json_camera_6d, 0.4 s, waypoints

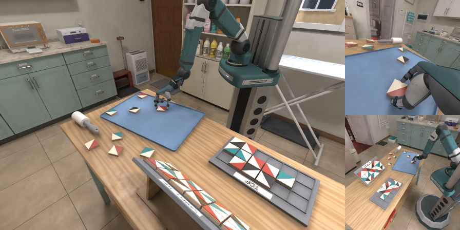R -64 -46 987, -8 99 13, -98 -10 15, 27, tips 15 17 124, 15 75 125, 6 44 69. Base. Camera 554, -1 -82 -58
{"arm": {"position": [-0.064, -0.046, 0.987], "rotation": [-0.161, 0.118, -0.980, -0.984, -0.099, 0.150], "gripper": 0.027, "thumb": [0.015, 0.017, 0.124], "index": [0.015, 0.075, 0.125], "middle": [0.006, 0.044, 0.069]}, "base": [0.000, 0.000, 0.000]}

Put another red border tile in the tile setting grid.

{"arm": {"position": [-0.065, -0.046, 0.985], "rotation": [0.042, 0.332, -0.942, -0.999, 0.030, -0.034], "gripper": 0.013, "thumb": [0.015, 0.019, 0.124], "index": [0.015, 0.072, 0.125], "middle": [0.006, 0.044, 0.067]}, "base": [0.000, 0.000, 0.000]}
